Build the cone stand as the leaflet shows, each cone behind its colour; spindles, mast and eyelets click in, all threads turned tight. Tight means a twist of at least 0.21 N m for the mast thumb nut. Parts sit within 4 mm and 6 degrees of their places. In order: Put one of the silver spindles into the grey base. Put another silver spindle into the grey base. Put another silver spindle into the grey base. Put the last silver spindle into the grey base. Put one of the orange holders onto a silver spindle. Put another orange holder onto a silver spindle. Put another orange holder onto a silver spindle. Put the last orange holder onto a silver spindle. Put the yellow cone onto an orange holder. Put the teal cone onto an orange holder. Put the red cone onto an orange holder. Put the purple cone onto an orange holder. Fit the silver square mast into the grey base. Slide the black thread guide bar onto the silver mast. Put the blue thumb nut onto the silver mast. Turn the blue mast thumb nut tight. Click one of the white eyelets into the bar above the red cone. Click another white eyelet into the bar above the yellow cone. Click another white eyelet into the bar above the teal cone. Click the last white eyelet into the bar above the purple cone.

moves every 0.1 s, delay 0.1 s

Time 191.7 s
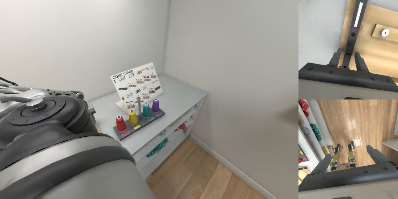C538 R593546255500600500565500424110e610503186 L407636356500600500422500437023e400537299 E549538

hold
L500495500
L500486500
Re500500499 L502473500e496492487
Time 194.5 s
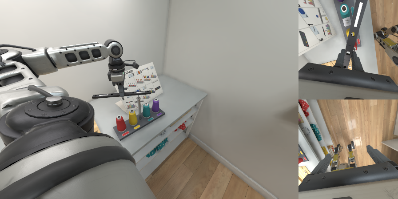C538 R593546255500600500565500424110e610503186 L472578358500600500521500402022e413529320 E549538

L534493501500481499500
L533496502500482499500
L532500502500483500500
L527505501500485500500
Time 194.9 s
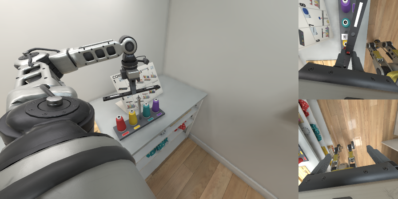C538 R593546255500600500565500424110e610503186 L487576359500600500546500411022e424534331 E549538

L518510500500488500500
L509510500500492500500
hold
hold
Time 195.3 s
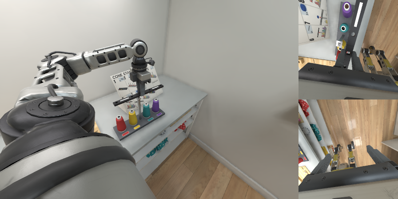C538 R593546255500600500565500424110e610503186 L493579359500600500559500419022e427536334 E549538

hold
L500500500
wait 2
L497501504
L493503510501499500500
L489506515
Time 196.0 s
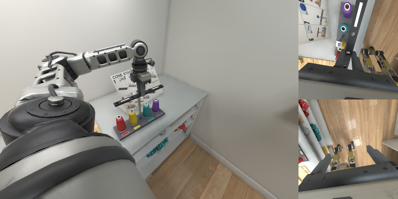C538 R593546255500600500565500424110e610503186 L493580361500600500560500420022e427536333 E549538

L488508517
L491509513500500499500
L495509507
L498506502
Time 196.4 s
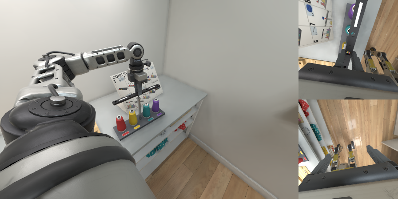C538 R593546255500600500565500424110e610503186 L488583366500600500560500420022e425535332 E549538

hold
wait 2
L500500500
L500501500
L500503500
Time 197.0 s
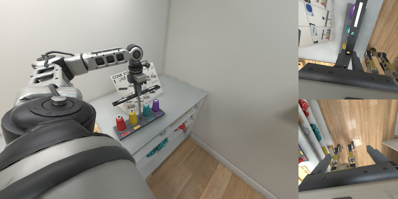C538 R593546255500600500565500424110e610503186 L488584367501600500560500420022e425535332 E549538

L500504500
L500505500
L500505500
L500505500
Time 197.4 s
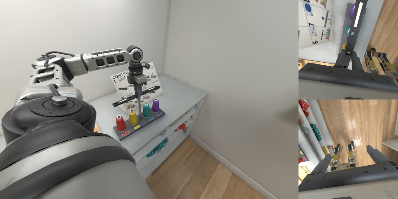C538 R593546255500600500565500424110e610503186 L488586367501600500560500420022e425535332 E549538

L500505500
L500505500
L500505500
L500505499
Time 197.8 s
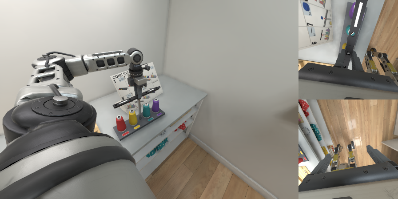C538 R593546255500600500565500424110e610503186 L488588367500600500560500420022e425535332 E549538

L500506499
hold
L500502500
hold
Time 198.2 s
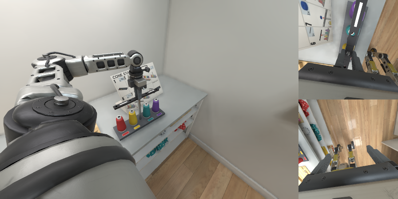C538 R593546255500600500565500424110e610503186 L488590367500600501560500420022e425535332 E549538

hold
L501501500500500500521
hold
L500501500
hold
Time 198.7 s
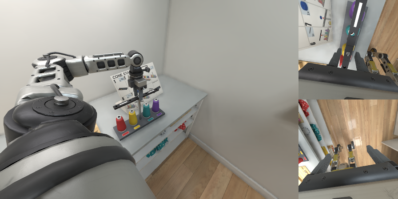C538 R593546255500600500565500424110e610503186 L488591367500600501560500420043e425536332 E549538

L499495500
L499486500
L494480501
L485479503
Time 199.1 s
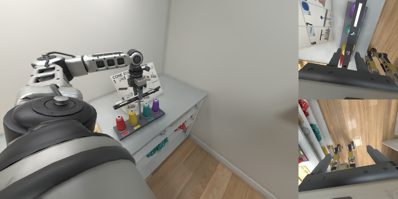C538 R593546255500600500565500424110e610503186 L488587367501600501560500420043e424535331 E549538

L475484505500498500500
L467492506501495500500
L461500508503491500500
L457506509504486500500e477490475
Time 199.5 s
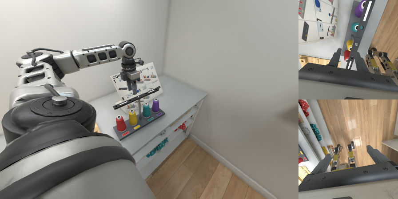C538 R593546255500600500565500424110e610503186 L476582369501600502564501423043e416530324 E549538

L456510510505483499500e479491474
L456513510505482499500
L455515509505482500500
L456514510506482500500
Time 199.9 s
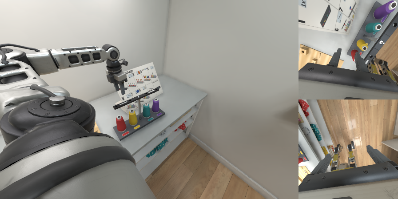C538 R593546255500600500565500424110e610503186 L460585372500600508579505439043e410527316 E549538

L456515510506482500500
L456515509505482499500
L456515509505482499500
L456515509505483500500
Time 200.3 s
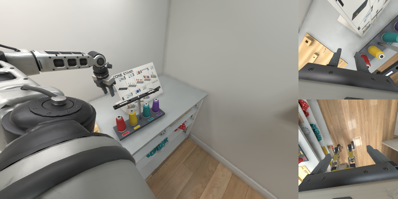C538 R593546255500600500565500424110e610503186 L440592376498599516593508463043e405523307 E549538

L456515509505483500500
L456515510506482499500
L455515509506482499500e496506494
L456515509505482500500
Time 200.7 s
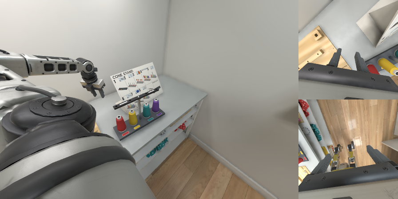C538 R593546255500600500565500424110e610503186 L419599381493597523599509493043e403523302 E549538

L456515509505482500500
L456515509505482500500
L456515509505482500500
L456515509506483499500
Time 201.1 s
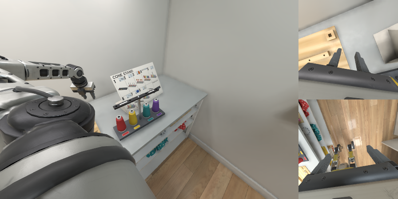C538 R593546255500600500565500424110e610503186 L400606385487595527598508520043e403526304 E549538

L455515508506483499500
L455514508505482500500
L456514509505482500500
L457515509505482500500
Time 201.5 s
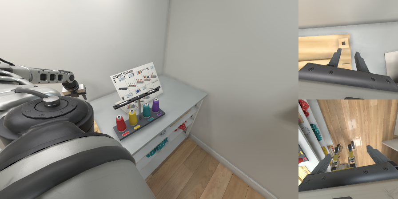C538 R593546255500600500565500424110e610503186 L383612388481593530590504543043e404530307 E549538

L462514507505485500500
L471510505504489500500
L482505503502493500500
L493502502
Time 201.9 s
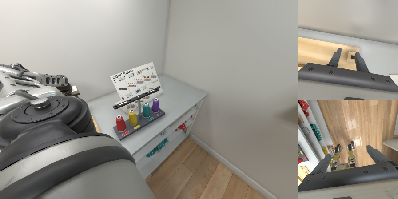C538 R593546255500600500565500424110e610503186 L367617390475591532579500562043e408537313 E549538

L498500501500499500500
L500500500
hold
hold
B499500500
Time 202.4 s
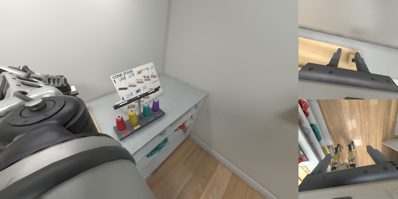C538 R593546255500600500565500424110e610503186 L365618391474591532577500564043e409539315 E549538

B493500500
B482500499
B468500498
B456500498
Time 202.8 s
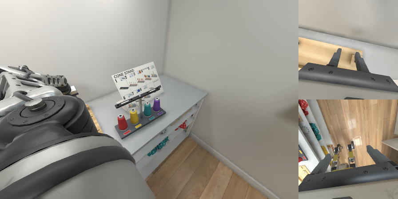C538 R593546255500600500566500424110e611503187 L364618391474591531577500564043e409538315 E549538

B447500498
B440500498
B437500497
B437500497
